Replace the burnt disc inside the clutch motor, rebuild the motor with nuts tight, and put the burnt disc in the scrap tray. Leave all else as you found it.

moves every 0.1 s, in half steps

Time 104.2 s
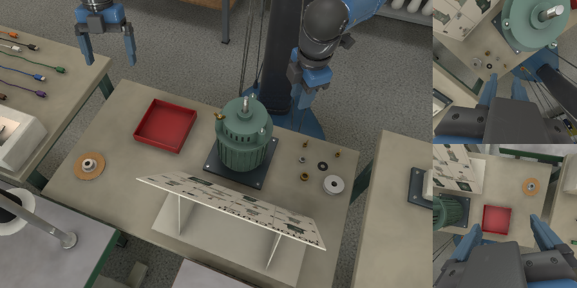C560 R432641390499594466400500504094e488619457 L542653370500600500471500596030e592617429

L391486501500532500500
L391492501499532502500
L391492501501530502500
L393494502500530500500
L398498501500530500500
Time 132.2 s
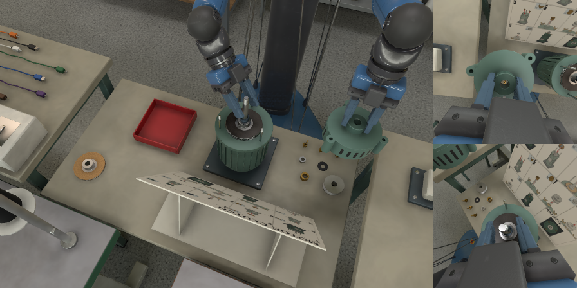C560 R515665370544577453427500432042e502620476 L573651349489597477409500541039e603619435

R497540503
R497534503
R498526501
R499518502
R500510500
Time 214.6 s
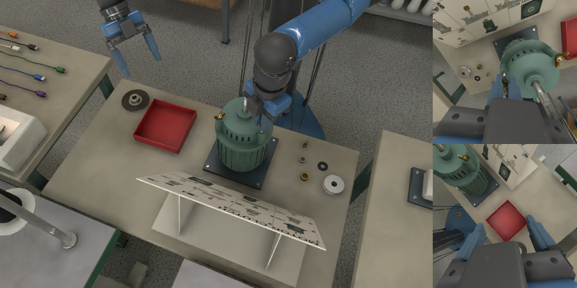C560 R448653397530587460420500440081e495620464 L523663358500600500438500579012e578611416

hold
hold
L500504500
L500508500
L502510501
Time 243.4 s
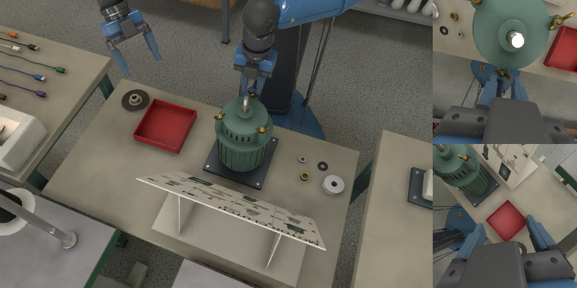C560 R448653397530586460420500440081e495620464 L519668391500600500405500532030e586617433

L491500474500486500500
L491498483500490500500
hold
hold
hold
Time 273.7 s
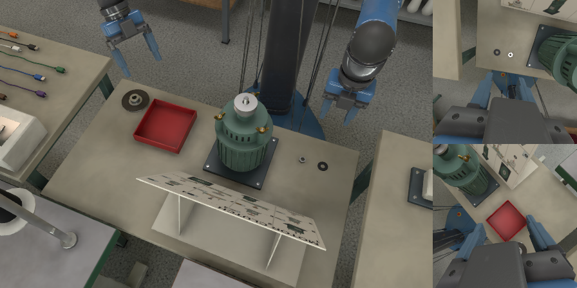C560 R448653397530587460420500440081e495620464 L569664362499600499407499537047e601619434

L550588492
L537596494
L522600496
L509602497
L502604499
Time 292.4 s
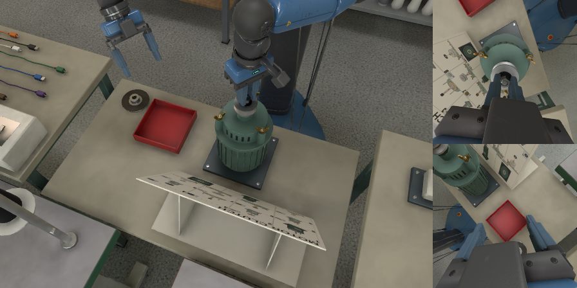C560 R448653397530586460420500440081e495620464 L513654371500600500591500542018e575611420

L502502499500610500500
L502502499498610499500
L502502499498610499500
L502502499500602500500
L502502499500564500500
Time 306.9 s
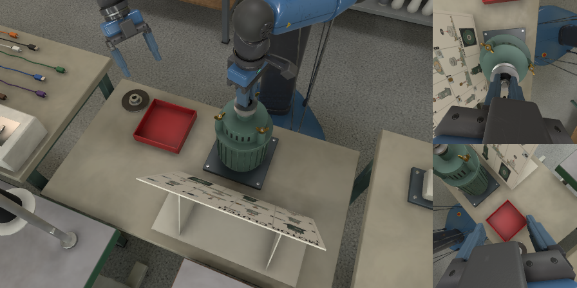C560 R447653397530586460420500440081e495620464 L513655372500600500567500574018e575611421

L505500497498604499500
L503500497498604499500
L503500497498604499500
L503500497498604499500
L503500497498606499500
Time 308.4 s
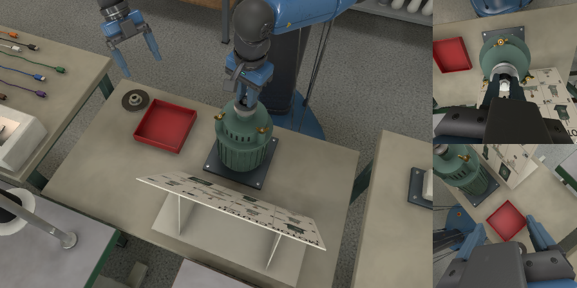C560 R448653397530587460420500440081e495620464 L513655371500600500577500436029e575611421

L501500498
L500500500500482500500
L500500500500438500500
L500500500500404500500
L500500500500394500500
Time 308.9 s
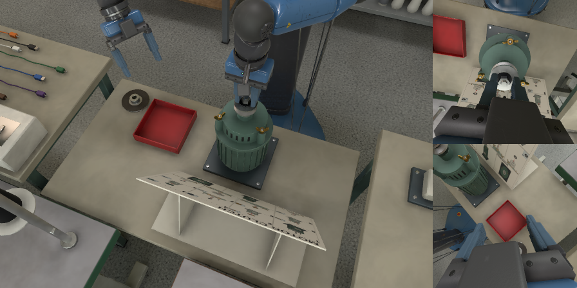C560 R448653397530587460420500440081e495620464 L513655371500600500593500464029e575611421

L500498500500392500500
L500498500500390500500
L500500500500390500500
L501500502500392500500
L501500502500392500500
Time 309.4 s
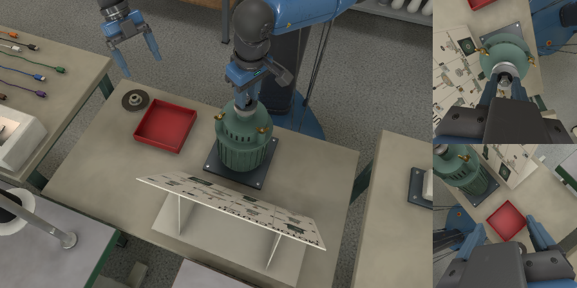C560 R448653397530587460420500440081e495620464 L513655371500600500571500570029e575611421

L500500500500390500500
L500500500500392500500
L500498500500392500500
L500500500500390500500
L500500500500390500500
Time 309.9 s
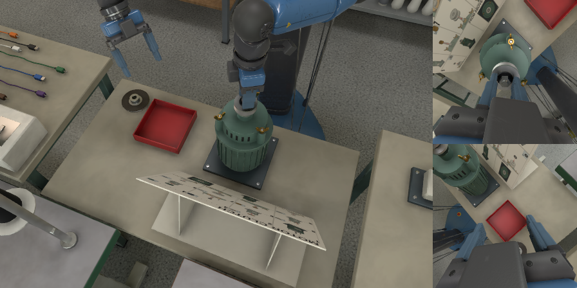C560 R448653397530587460420500440081e495620464 L513655371500600500485500599029e575611421

L500500500500392500500
L500498500499392502500
L500498500499392502500
L502500501500390500500
L500500500500390500500
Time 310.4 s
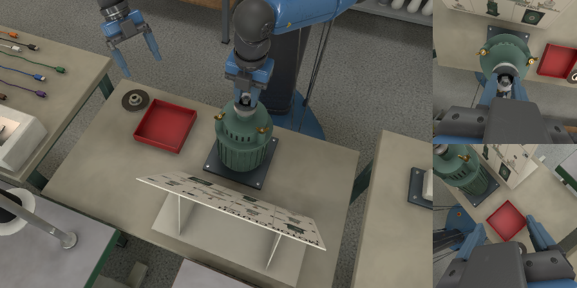C560 R448653397530587460420500440081e495620464 L513655371500600500407500537029e575611421

L500500500500392500500
L500500500500408500500
L500500500500452500500
L500498500499486502500
hold
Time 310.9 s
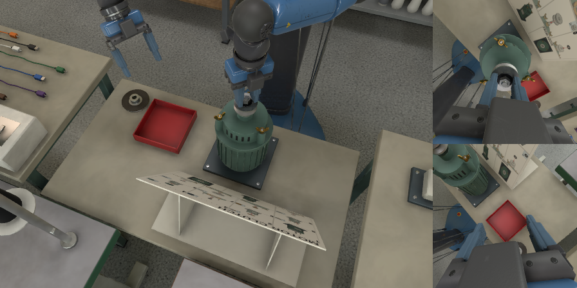C560 R448653397530587460420500440081e495620464 L513655371500600500407500464029e575611421

L502500501500502500471
hold
hold
hold
hold
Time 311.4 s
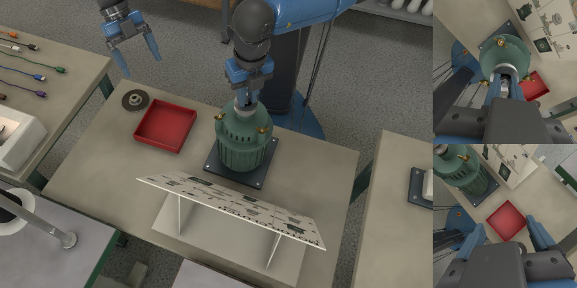C560 R448653397530587460420500440081e495620464 L513655371500600500406500465018e575611421

hold
L501500502500514500500
L501500502500554500500
L501500502501588498500
L501500502501598498500
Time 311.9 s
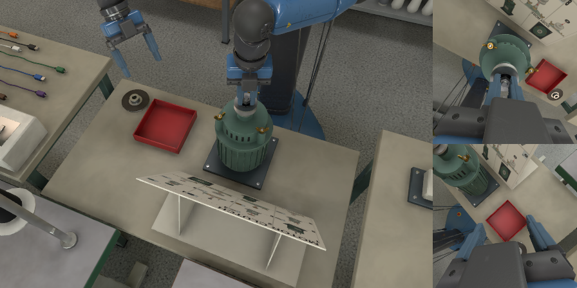C560 R448653397530587460420500440081e495620464 L513655371500600500401500510018e575611421

L502500501500600500500
L502500501501600498500
L504500501501600498500
L504500501500600500500
L504500501500598500500
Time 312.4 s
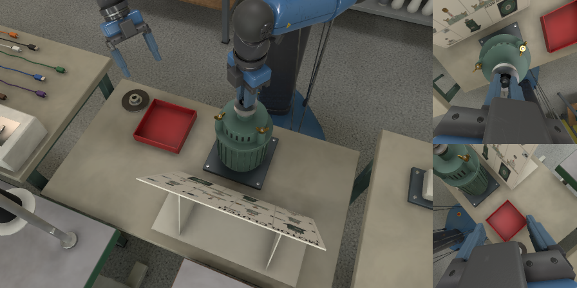C560 R447653397530586460420500440081e495620464 L513655371499600500451500587018e575611421

L504500501501598498500
L504500501498600499500
L504500499498600499500
L504500499501598498500
L504500499499598498500
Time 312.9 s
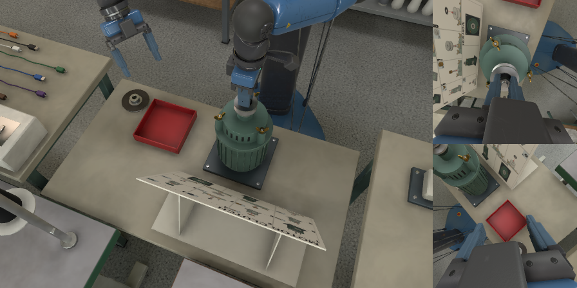C560 R447653397530586460420500440081e495620464 L513656372500600500542500591018e575611421

L504500499498598499500
L505500497500600500500
L505500497498590499500
L503500497498562499500
L503500497499542498500
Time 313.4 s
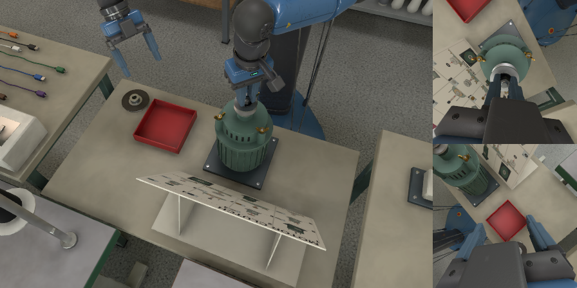C560 R447653398530586460420500440081e495620464 L513656372500600500592500539018e575611421

L503500497498536499500
L503500497500534500500
L503500497500534500500
L503500497498534499500
L503500497498534499500
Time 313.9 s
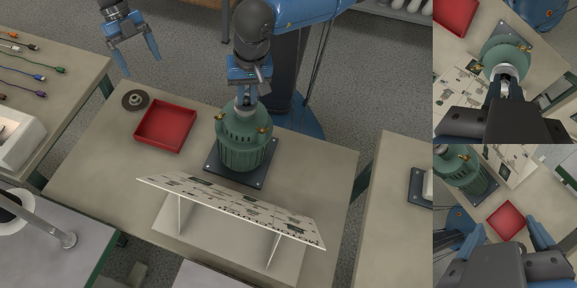C560 R447653397530586460420500440081e495620464 L513656372500600500600500505019e575611421

L503500497500530500500
L502500499500518500500
hold
hold
L502498499501502498513
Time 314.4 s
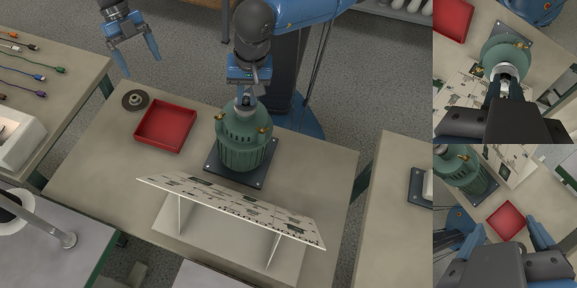C560 R447653397530586460420500440081e495620464 L513656371500600500600500495020e575611421

hold
hold
hold
L500500500
hold
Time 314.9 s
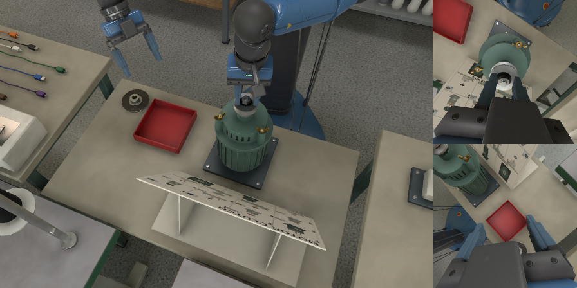C560 R448653397530587460420500440081e495620464 L514656371500600500600500494033e575611420

hold
R490522512498508499473 L499482502
R481546523496516499500 L502468501500496500540
R471566533497522497500 L513476500500480500540
R463580539495526496500 L526490497502458501540
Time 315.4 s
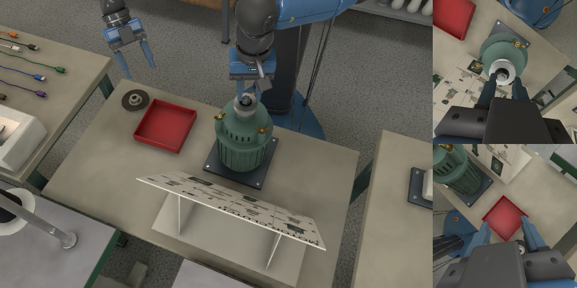C560 R443662402527585455414500449061e498620466 L514651371500600500600500500033e575611420

R463586541492528498500 L537498496502438501540
R462588543494528498500 L545500495502422501540
R460588543494530498500 L548500493504416501538
R458588542494530500500 L548498493504414501500
R458588544494530500500 L548498493503414503500
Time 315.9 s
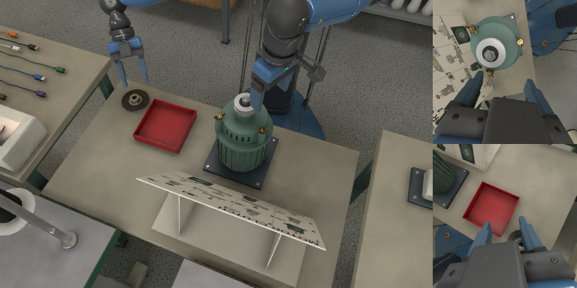C560 R431689414514581443403500476054e498620467 L528651370497600502569500573080e582614422

R458586544494530500500 L550500494503414503500
R460584543494528500500 L550500494501414502500
R461580541494526500500 L548498493501414502500
R470564533496522501500 L548498493501416502500
R479542523499516502500 L548500491501416502500
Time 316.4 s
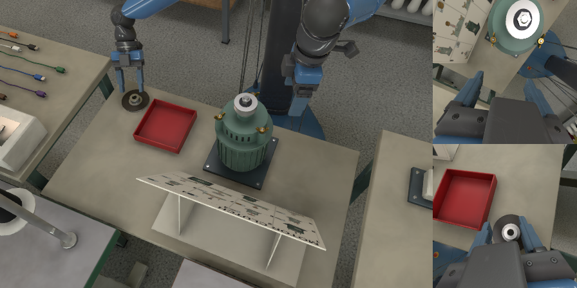C560 R422710424501577436400501500054e488619467 L541650368493600499493500600080e591617427

R490522512 L548500491499414502500
R497506503 L550498492499414502500
L548498491499418504500
L544498492497424503500
L535500496498440501500
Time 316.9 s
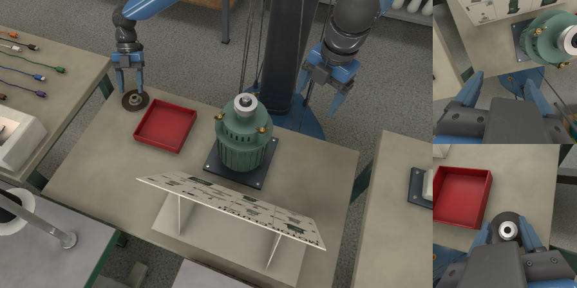C560 R421712425499577436400500502054e486619467 L554650366493599492425500567080e598619433

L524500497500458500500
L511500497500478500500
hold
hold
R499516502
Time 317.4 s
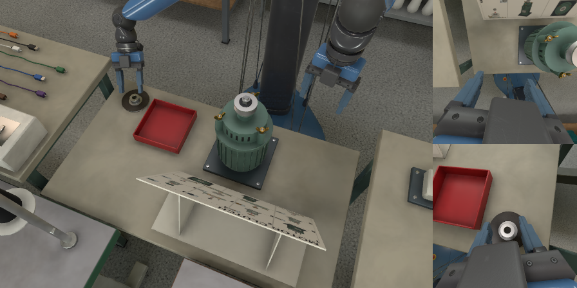C560 R421712425499577436400500502054e486619467 L556650366494599491417500555080e599619435

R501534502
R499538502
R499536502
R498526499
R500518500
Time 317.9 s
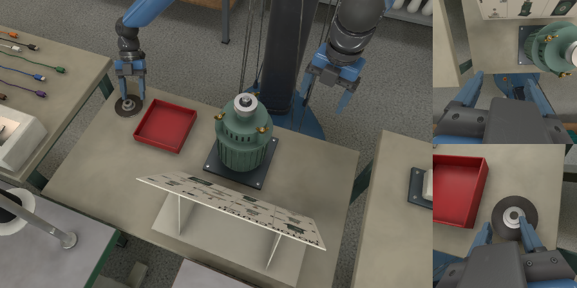C560 R420721425499577436400500502054e475617466 L556650366494599491417500555080e599619435

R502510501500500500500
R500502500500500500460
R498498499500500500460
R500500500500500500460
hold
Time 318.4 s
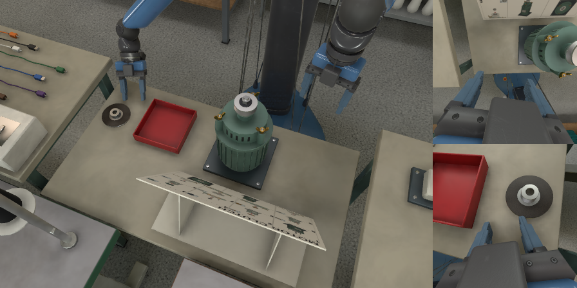C560 R421722425499577436400500502051e473616466 L556650366494599491417500556080e599619435

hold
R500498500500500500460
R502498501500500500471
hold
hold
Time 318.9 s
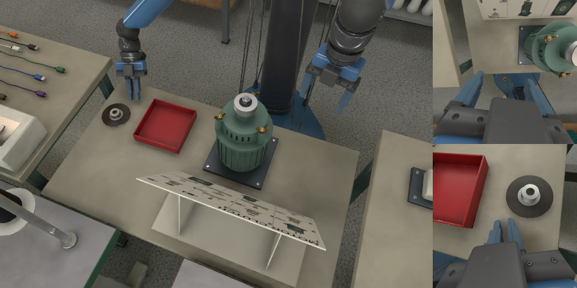C560 R421722425499577436400500502008e473616466 L556650366494599491417500556080e599619435

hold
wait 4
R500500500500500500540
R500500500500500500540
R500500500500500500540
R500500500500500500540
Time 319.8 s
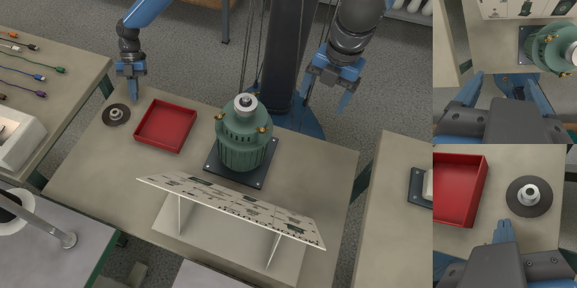C560 R421722425499577436400500502008e473616466 L556650366494599491417500556080e599619435

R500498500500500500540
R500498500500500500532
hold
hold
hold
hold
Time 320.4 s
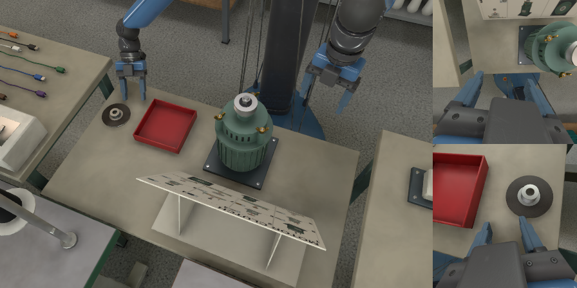C560 R421722425499577436400500502054e473616466 L556650366494599491417500556080e599619435

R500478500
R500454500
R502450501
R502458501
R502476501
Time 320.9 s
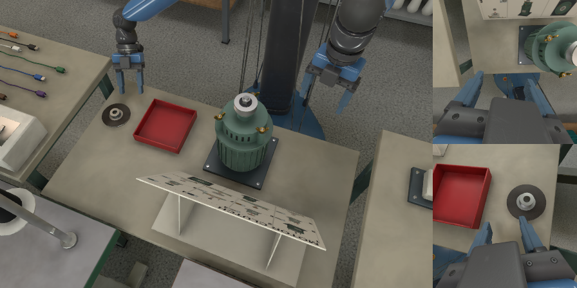C560 R421712425499577436400500502054e485619467 L557650366494599491417500556080e599619435

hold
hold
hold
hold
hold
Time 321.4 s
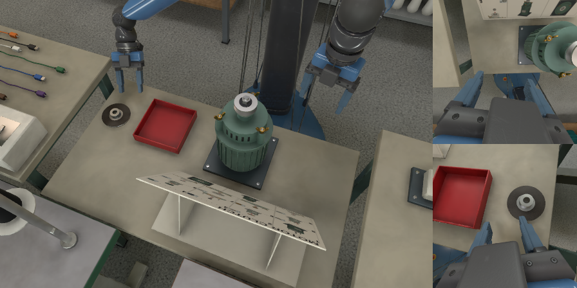C560 R421712425499577436400500502054e486619467 L556650366494599491417500556080e599619435

R482498482500518500500
R461500462500538500500
R445500446500550500500
R438500440500558500500
R446498449499550502500
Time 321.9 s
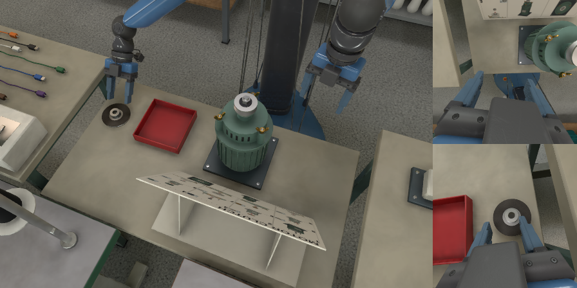C560 R410712414477577441407500537054e486619464 L556650366494599491417500556080e599619435

R462498466499536502500
R480498482500520500500
hold
hold
hold
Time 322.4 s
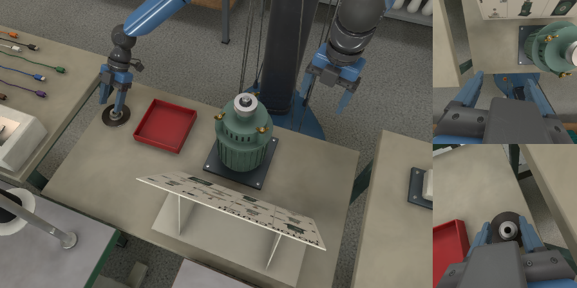C560 R405712410467577445414500552054e485619462 L556650366494599491417500556080e599619435

R499516502
R499534502
R500540500
R499536502
R499526502
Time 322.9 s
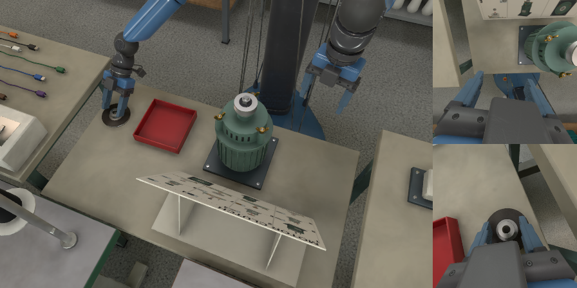C560 R405719410467577445414500552054e477617460 L556650366494599491417500556080e599619435

R499518502
L502498501
R502502501
hold
R500500500500500500460
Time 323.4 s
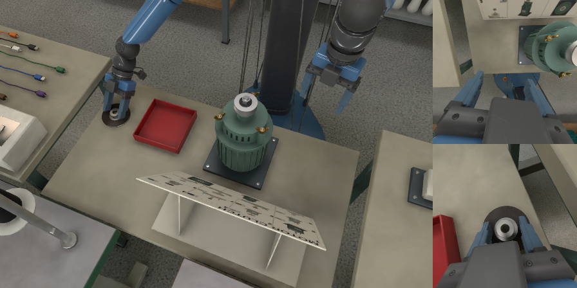C560 R405722410467577445414500552054e473616458 L557650366494599491417500556080e599619435

R500500500500500500460 L500500500
R500500500500500500460
hold
R500498500500500500462
hold
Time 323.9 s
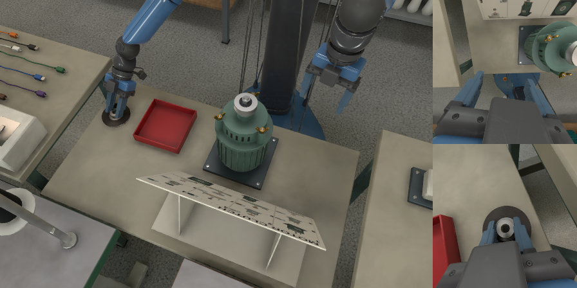C560 R405722410467577445414500552034e473616458 L556650366494599491417500556080e599619435

hold
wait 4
R500488500
R501476498498496499500
R505452497498484501500
R509430498499472502500
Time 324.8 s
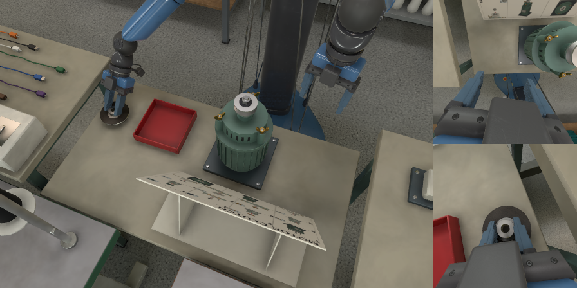C560 R405716409470577443412500547034e479618461 L556650365494599491417500556080e599619435

R527440493500466500500
R548462485500462500500
R574484474500460500500
R593496467498458499500
R604504466498454499500
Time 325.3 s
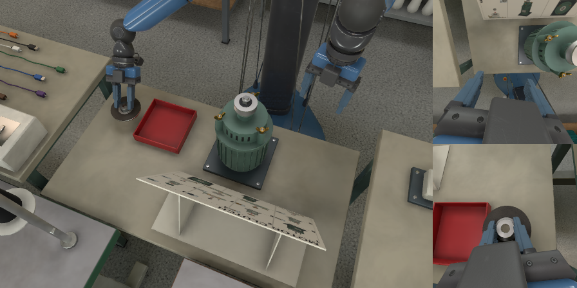C560 R421707405492577437401500512034e490620464 L556650366494599491417500556080e599619435

R606504467498454499500
R604502466500456500500
R598502471500458500500
R578502477498466499500
R553502484498476499500
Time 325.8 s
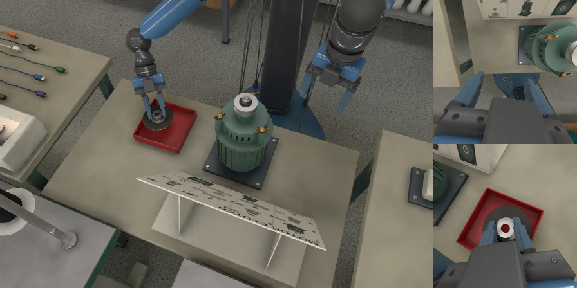C560 R448709397517577439404500473034e497620465 L557650366494599491417500556080e599619435

R528500491
hold
hold
hold
R499524502
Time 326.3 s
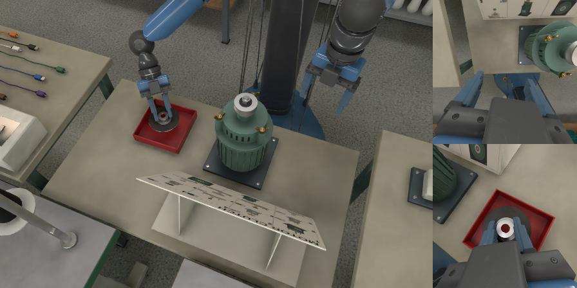C560 R451710396520577439405500468034e497620466 L556650366494599491417500556080e599619435

R500546500
R498546499
R498538501
R499528502
R499516502
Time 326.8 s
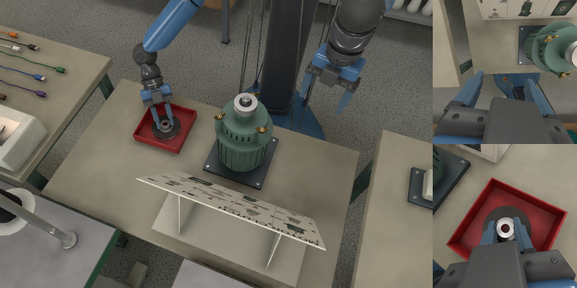C560 R451721396520577439405500468034e489619461 L556650365494599491417500556080e599619435

R501506502
hold
R502500501
R500500500500498500500
hold
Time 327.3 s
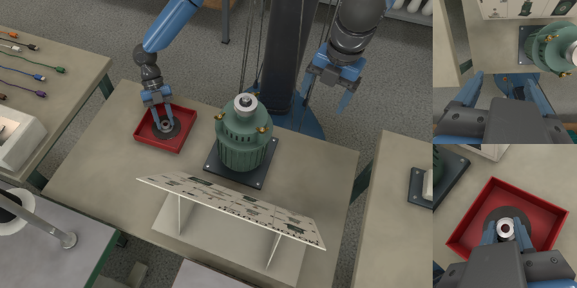C560 R451721396521577439405500467034e488619460 L557650366494599491417500556080e599619435

hold
R500498500
hold
hold
hold
R500500500500500500521
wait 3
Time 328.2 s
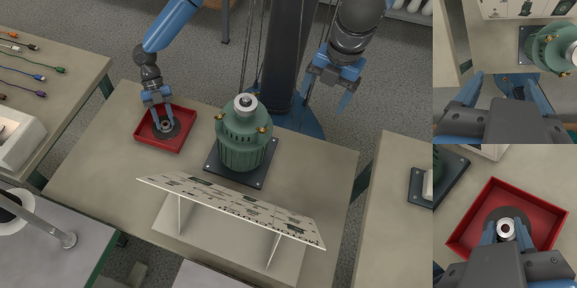C560 R451721396521577439406500467036e488619460 L557650366494599491417500556080e599619435

hold
hold
hold
hold
R500488500
R500476500
